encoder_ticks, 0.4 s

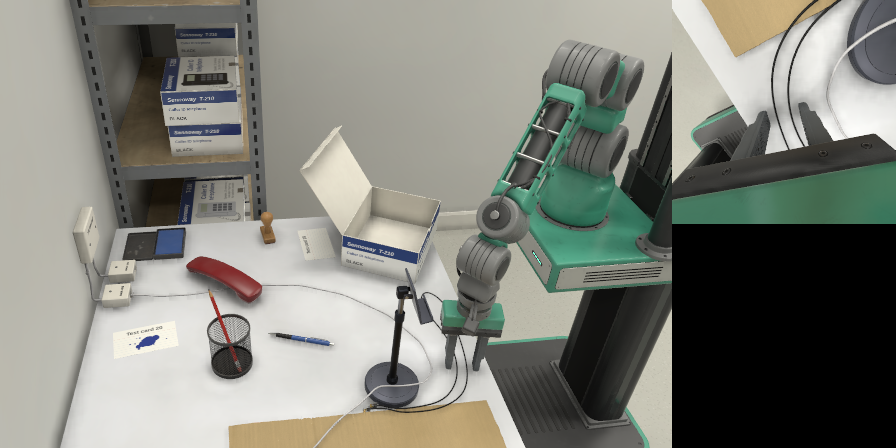R joints -41 9 48 86 0 37 -37, 385 279 12, 0 0 -100, 98 -21 0, 43. Torso joints 500. Camera 779 1074 936, -13 -81 -58, -99 14 3
1586,2149,2599,3021,2048,2471,1625,43,500

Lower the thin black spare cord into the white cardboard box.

1586,2152,2600,3019,2048,2469,1621,0,500
